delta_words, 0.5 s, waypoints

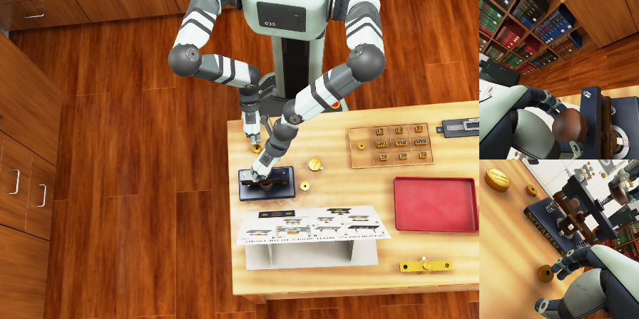R -124 1578 630, 0 100 0, -1 0 -100, 38, tips 12 14 104, 20 65 105, 5 65 105, -8 34 56. L -96 1466 461, -1 100 0, 68 0 73, 43, tips 12 -11 104, 20 -66 105, 5 -66 105, -8 -34 52. Base. Camera 1637, -11 94 32, 99 11 0

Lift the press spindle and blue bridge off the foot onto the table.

R left 12 up 5 near 8 tipnear 3 tipright 3 close 1t500500500i500499500m500500500r500500500 L up 20 near 1 tipaway 0 close 15t503466490i498518497m500517495r500500497 B500500500
